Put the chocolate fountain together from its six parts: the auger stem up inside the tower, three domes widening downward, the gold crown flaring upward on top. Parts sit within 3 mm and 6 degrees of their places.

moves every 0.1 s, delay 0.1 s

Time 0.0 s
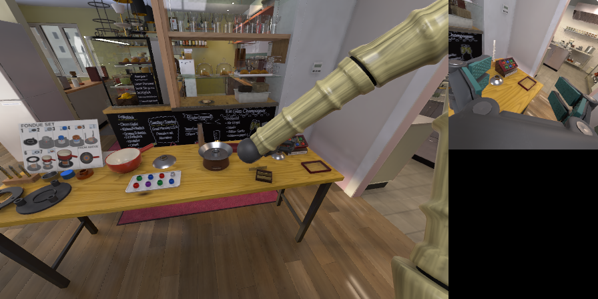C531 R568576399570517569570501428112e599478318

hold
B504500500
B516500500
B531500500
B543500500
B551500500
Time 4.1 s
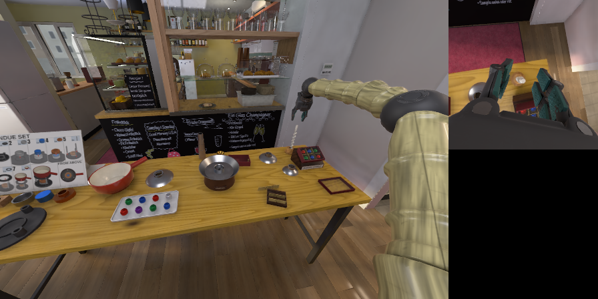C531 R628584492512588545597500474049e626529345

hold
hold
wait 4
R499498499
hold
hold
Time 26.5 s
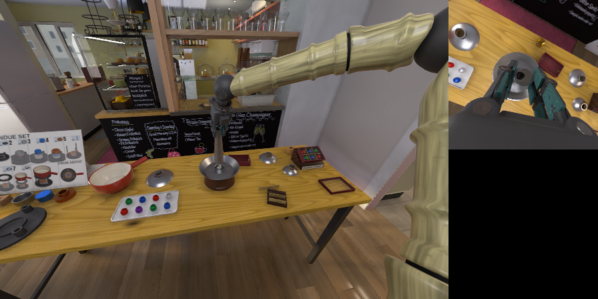C531 R498575415484589542594500534032e606490328

R500518499
R500513499
R500511500
R500512500
R499511500
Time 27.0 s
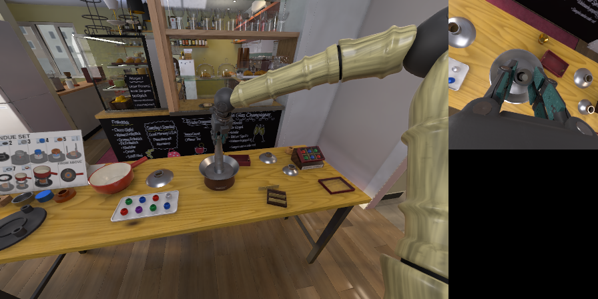C531 R498584415484589542594500534032e604492331

R500509499
R500504499
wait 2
R499501500
R500502500
hold
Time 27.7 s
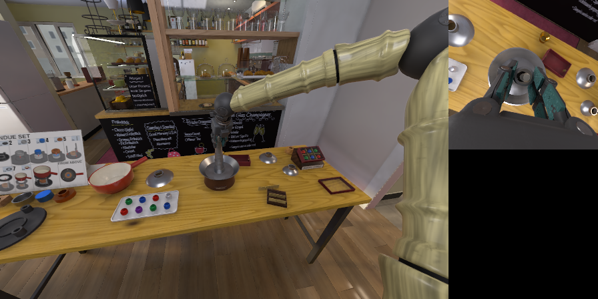C531 R498588415484589542594500534032e604493333

R500502500
hold
hold
R499503500500500500540
R499503500500500500540
R499503501500500500540
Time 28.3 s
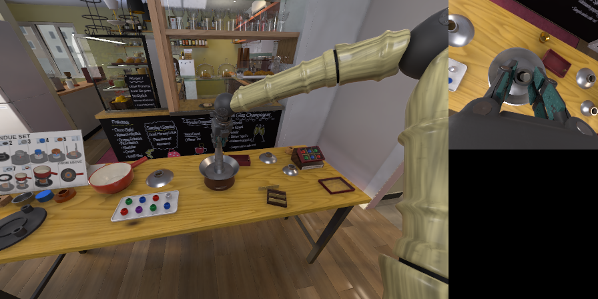C531 R498588415484589543594500534032e604493333

R500500501500500500533
hold
R500499499
hold
hold
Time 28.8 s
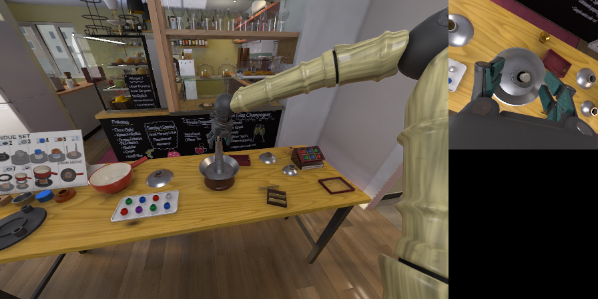C531 R498588415484589542594500534077e604493333

R500498499
R500497498
R501491495
R503482490
R504474486
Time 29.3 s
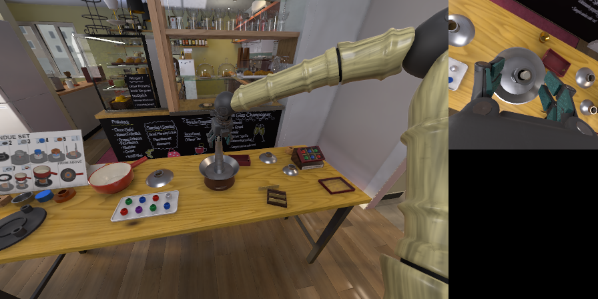C531 R499585413484589542594500534077e605493331

R504469486501499500500
R496471488501498501500
R485478491501498501500
R473490495502497501500
R460502497503496501500
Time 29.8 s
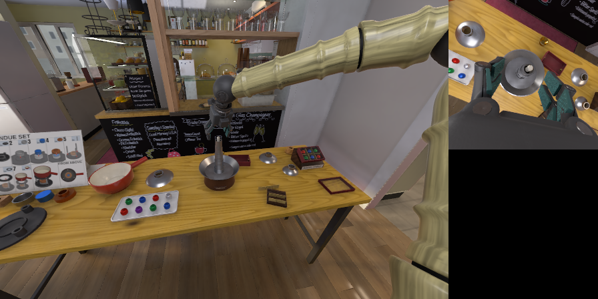C531 R496571407482588544593501537077e608488325

R453512498503496502500
R451519501504496502500
R451522503504495502500
R452525505504495503500
R453526506505495503500
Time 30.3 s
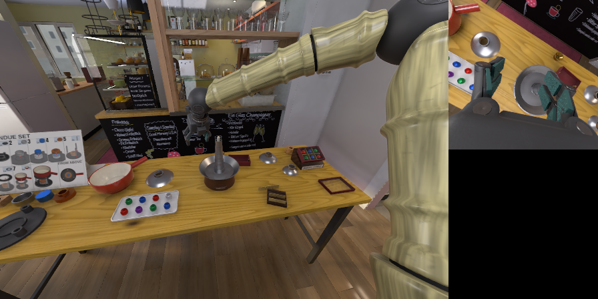C531 R470580407476585547590501544077e589487332

R453527507505495503500
R454527507504495503500
R455528508504495503500
R456528509504495503500
R456529510505495503500
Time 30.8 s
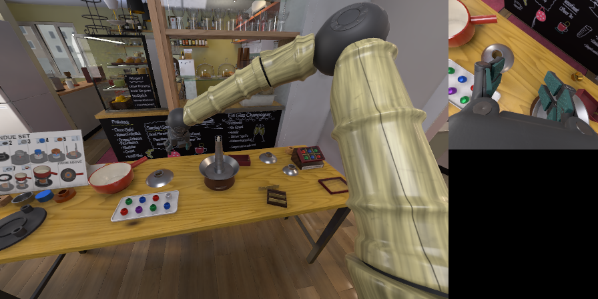C531 R445595411467580551585502552077e566492342

R456530511505495503500
R457531511504495503500e458521513
R458532512504496503500e459524513
R459533512505496503500e463529514
R462534512505495502500
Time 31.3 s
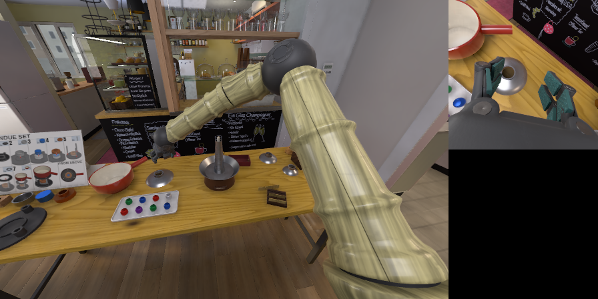C531 R421613416459574553580501560077e543504350

R467535511504495502500
R475532509504496503500
R487527505
R495518502502499501500
R499509501
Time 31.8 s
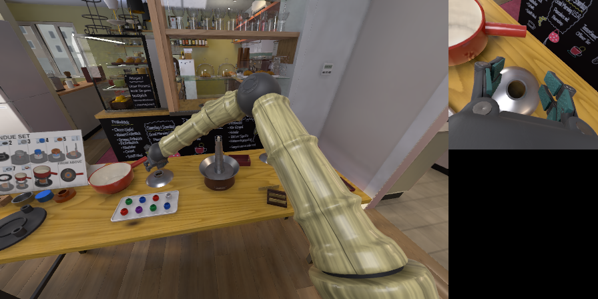C531 R407629420454570554576500565077e529521356

R500503501
hold
hold
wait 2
R500505499
R500511499
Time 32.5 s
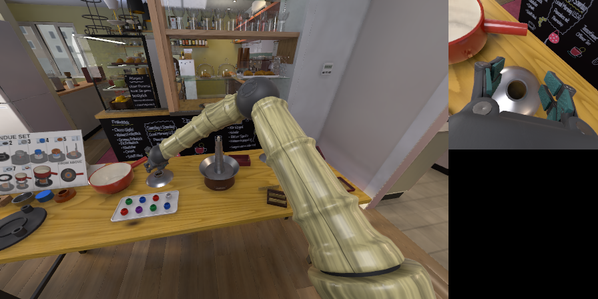C531 R407631421453569555576500565077e529523358

R501517499
R501519498
R500514498
R500507499
hold
